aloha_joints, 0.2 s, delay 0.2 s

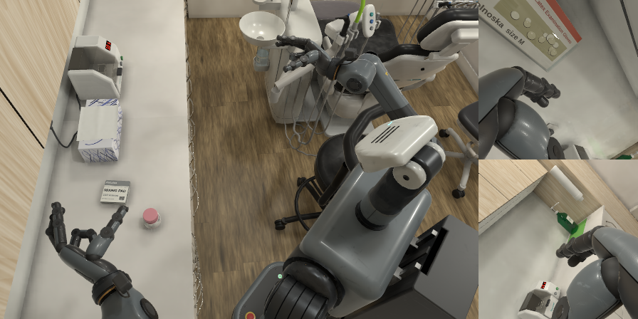R joints -23 50 46 134 -109 41 -91, 477 -321 503, 72 69 -11, 69 -72 -1, 96, tips 17 -13 122, 29 106 124, 6 107 125, -13 41 67. L joints -11 44 48 126 -97 51 -107, 471 348 545, 65 -76 -4, -76 -65 0, 96, tips 17 13 122, 29 -106 124, 6 -107 125, -13 -39 71. Torso joints 710. Camera 110 403 1156, 30 -46 -84, -78 -63 6
[-0.192, 0.762, 0.841, 2.203, -1.690, 0.890, -1.868, 1.00, 0.017, 0.013, 0.122, 0.029, -0.106, 0.124, 0.006, -0.107, 0.125, -0.013, -0.039, 0.071, -0.398, 0.874, 0.806, 2.335, -1.908, 0.724, -1.594, 1.00, 0.017, -0.013, 0.122, 0.029, 0.106, 0.124, 0.006, 0.107, 0.125, -0.013, 0.041, 0.067, 0.710]

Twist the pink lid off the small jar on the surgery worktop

[-0.148, 0.661, 0.762, 2.181, -1.609, 0.817, -1.958, 0.81, 0.017, 0.002, 0.124, 0.028, -0.090, 0.124, 0.006, -0.093, 0.125, -0.013, -0.041, 0.067, -0.393, 0.883, 0.756, 2.341, -1.910, 0.700, -1.617, 0.96, 0.017, -0.007, 0.123, 0.029, 0.100, 0.125, 0.006, 0.100, 0.125, -0.013, 0.040, 0.068, 0.710]
